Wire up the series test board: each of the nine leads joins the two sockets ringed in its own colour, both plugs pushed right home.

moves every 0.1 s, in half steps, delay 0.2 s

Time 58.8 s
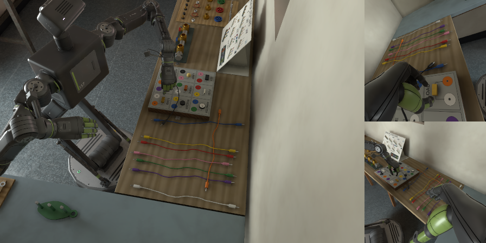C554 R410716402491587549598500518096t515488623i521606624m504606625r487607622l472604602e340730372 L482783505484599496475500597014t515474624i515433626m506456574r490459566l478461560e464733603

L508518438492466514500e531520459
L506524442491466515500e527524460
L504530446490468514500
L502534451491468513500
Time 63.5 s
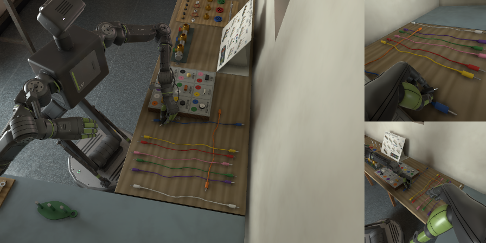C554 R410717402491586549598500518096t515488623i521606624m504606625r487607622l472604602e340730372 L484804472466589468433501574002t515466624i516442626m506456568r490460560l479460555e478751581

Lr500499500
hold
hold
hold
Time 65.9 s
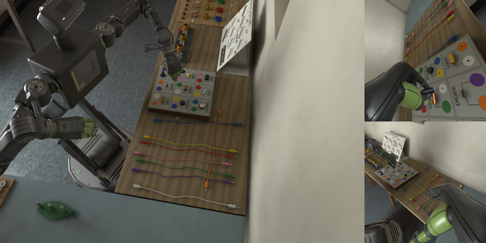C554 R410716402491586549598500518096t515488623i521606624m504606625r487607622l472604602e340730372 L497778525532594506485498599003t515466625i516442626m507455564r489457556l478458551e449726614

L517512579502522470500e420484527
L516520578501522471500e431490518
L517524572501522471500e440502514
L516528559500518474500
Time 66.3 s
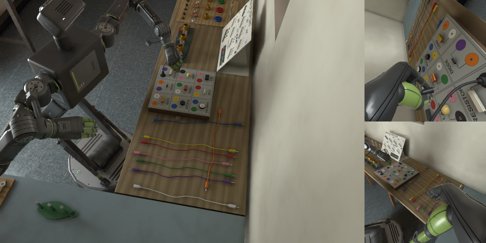C554 R410716402491586549598500518096t515488623i521606624m504606625r487607622l472604602e340730372 L501779543553585502500498600003t515466625i516442626m507455564r489457556l478458551e431721621

L512530545499514479500
L508528531500512486500
L505522518500510488500
L500512507
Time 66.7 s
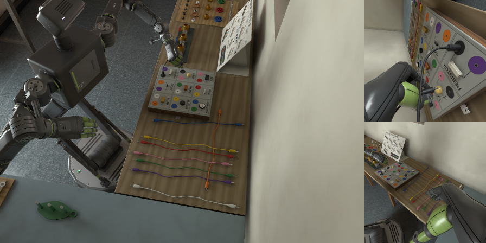C554 R410716402491587549598500518096t515488623i521606624m504606625r487607622l472604602e339730372 L505785556568573493513497599003t515466625i516442626m507455564r489457556l478458551e420725623

hold
hold
hold
hold
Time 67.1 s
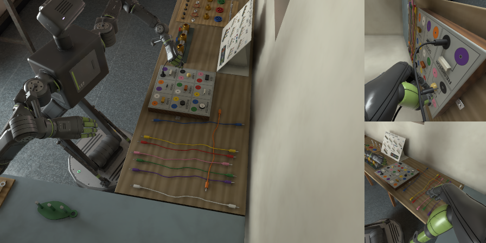C554 R410716402491587549598500518096t515488623i521606624m504606625r487607622l472604602e339730372 L506788558571570490517497599003t515466625i516442626m507455564r489457556l478458551e418728624

L502500499
L501500497
L501500497
hold
hold
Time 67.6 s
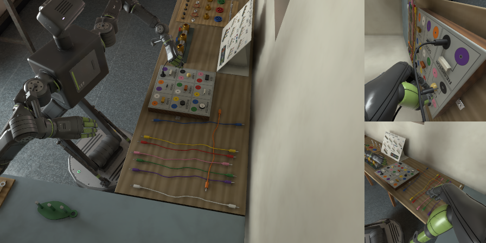C554 R410716402491587549598500518096t515488623i521606624m504606625r487607622l472604602e339730372 L506788558571570490517497599003t515466625i516442626m507455564r489457556l478458551e418728624

Lt501491497r500501500l501501500
L504506500503500501500t501492498r500501501
L508512497i502509498l501501501
L507512496503500501500i501508498m500501501
L503510498503500501500r500500501
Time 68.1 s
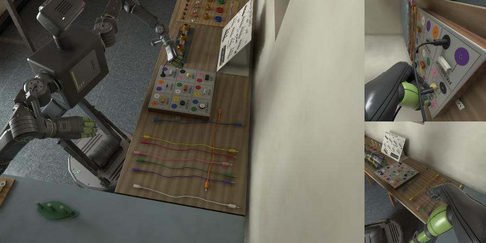C554 R410716402491587549598500518096t515488623i521606624m504606625r487607622l472604602e339730372 L506788558571570491517496598003t515466625i516442626m507455564r490458557l478459551e419728623

L503508501i501509497m500500502l500500501
L500506500m500500501
L500504500m500500501r500500501
L499504498
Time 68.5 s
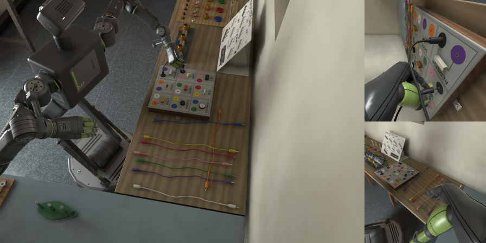C554 R410716402491587549598500518096t515488623i521606624m504606625r487607622l472604602e339730372 L507791558570570492517494598003t515467625i516442626m507456565r490458558l478459552e422728623

L502502499
L502502499
L500502500
L498502501
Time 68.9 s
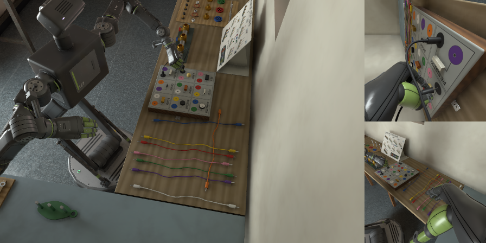C554 R410716402491587549598500518096t515488623i521606624m504606625r487607622l472604602e339730372 L507792558570570492517494598003t515467625i516442626m507456566r490458559l478459553e422728623

hold
L498502501
L499502498
hold
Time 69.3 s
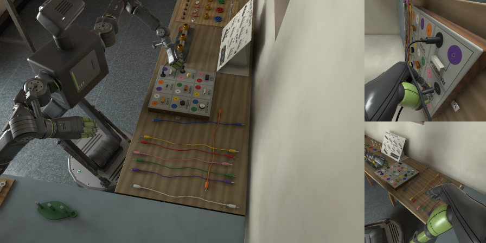C554 R410716402491587549598500518096t515488623i521606624m504606625r487607622l472604602e339730372 L507793558571570492517494598003t515467625i516442626m507456566r490458559l478459553e422728623

Lt501490498i502510497
Lt501489497i502511496m500500499r500500499l501500499
Lt502488497i502512496m500500498r500499498
Lt502487496i502514495m500499498l500499498
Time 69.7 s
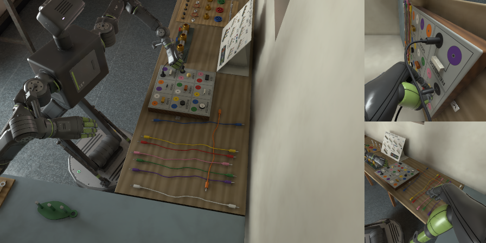C554 R410716402491587549598500518096t515488623i521606624m504606625r487607622l472604602e339730372 L507793557571570492517494598003t514467625i516442626m507456566r490458559l478459553e422728623

Lt502485496i502515495r500499498
Lm500500499
L503500501t502485495
L502502503496500500500i503516494m500500499
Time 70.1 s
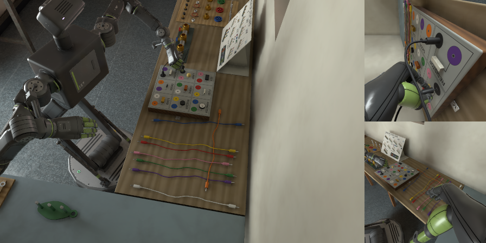C554 R410716402491587549598500518096t515488623i521606624m504606625r487607622l472604602e339730372 L507793557571570492517494598002t514466625i516443626m507455564r490457557l478458551e422728623

L502504503492500503500
L501504502494500502500
L501506502
hold
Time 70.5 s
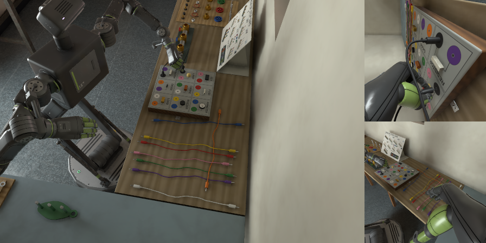C554 R410716402491587549598500518096t515488623i521606624m504606625r487607622l472604602e339730372 L507793558570571490517498599002t514466625i516442626m507455563r490457556l478458551e421730623

hold
hold
L501500502
L501498502499500503500
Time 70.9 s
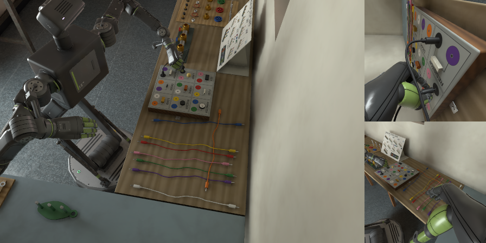C554 R410716402491587549598500518096t515488623i521606624m504606625r487607622l472604602e339730372 L507794558570571489517499599002t514466625i516442626m507455563r490457556l478458551e421731623

L503494501502500515500t502489497i501511496m500500502r500501502l500501501
L506488498505500527500t501497499i500502498m500501504r500503504l501501503
L506482498505498535500t500503500i499496499m500503508r500502508l501503506
L505478497506498536500t500503500i499495500m499501508r500501505l501502507
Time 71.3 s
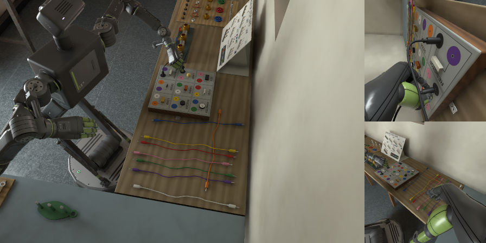C554 R410716402491587549598500518096t515488623i521606624m504606625r487607622l472604602e339730372 L507794558566574489517499598002t515466625i516442626m507455563r490457556l478458551e423730623

L505478497506500536500t500503500i499496500
L505478497505500535500i500498500m500499503r500500502l500500502
L505482497505500535500m500500502l500500501
L506486498504500533500r500500502
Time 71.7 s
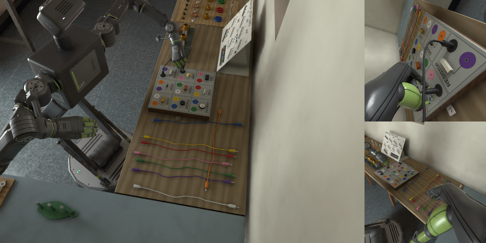C554 R410716402491587549598500518096t515488623i521606624m504606625r487607622l472604602e340730372 L507790558544589493517500599007t515469625i515437626m506457572r490459563l479461558e432726621

L503492498503500519500r500500502
L499496498502500506500
hold
hold
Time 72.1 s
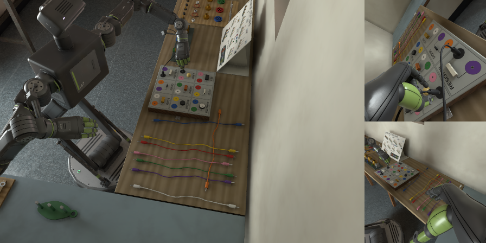C554 R411716402491587549598500518096t515488623i521606624m504606625r487607622l472604602e339730372 L508788557523597495517501598008t515470625i515437626m506457574r490460566l478461559e441726618

hold
hold
L503498501t500494500i500505500
L503496501
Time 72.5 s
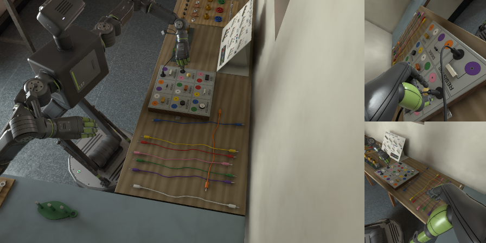C554 R410716402491587549598500518096t515488623i521606624m504606625r487607622l472604602e339730372 L507788557523597495517501599008t515470625i515437626m506457574r490460566l478461559e441726618

Lt500494500i500506500
Lt500497499i500503499
L498500501t501491497i502509497m500500498r500500498l501500499
L498502501t501485495i502514495m500500497r500500497l501500497
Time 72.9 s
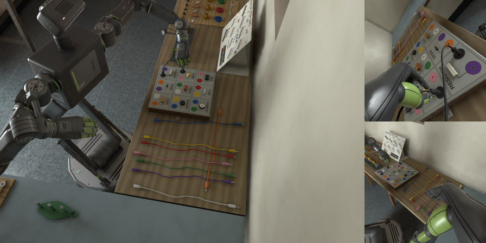C554 R410716402491587549598500518096t515488623i521606624m504606625r487607622l472604602e339730372 L508787558523597495517501599000t515463625i516443625m506457574r490460566l478461559e441726618

L498506501t502482493i503517493m500500497r500500497
L498512501m500500497r500500497l501500497
L498516501m500500497r500500497
L498516501m500500497r500500497l501499498
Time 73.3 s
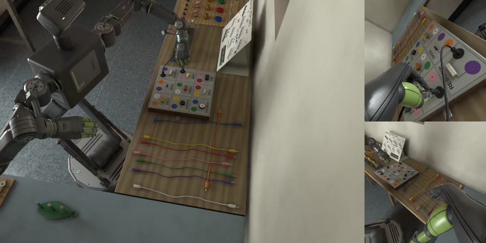C554 R410716402491587549598500518096t515488623i521606624m504606625r487607622l472604602e339730372 L508788558523597495517501599000t515461624i516445625m506456571r490460563l479461557e441726618

L499520503m500500497r500500497l500500498
L499524503m500500497l500500498
L499526503m500500497r500499497l500500498
L499526503
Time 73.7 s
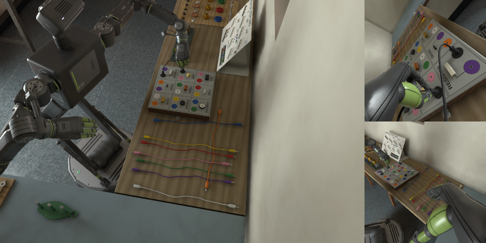C554 R410716402491587549598500518096t515488623i521606624m504606625r487607622l472604602e339730372 L508790558524597495517501599000t515461624i516445625m506456567r490460560l479461554e441726618

L499528503m500500497l500499499
L500528504
L500528504m500499498r499499499l500499499
hold
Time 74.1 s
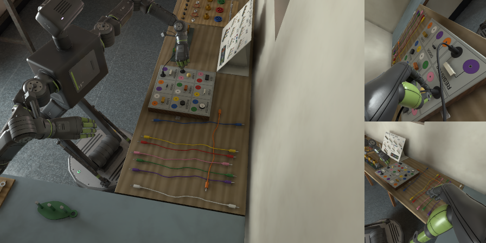C554 R409716402492587549598499518096t515488623i521606624m504606625r487607622l472604602e339730372 L508791557525597494517501599000t514462624i517446624m506456564r490459557l479460552e441726618

hold
Lr500499499l500499499
L500524504t503484494i503513495l500499500
L500514504t502493497i501505498m500500502r500500502l500500502
L499504503t501505500i499493501m500501507r500502507l501501503
L499496503t501511501i498487501r500502508l501502507
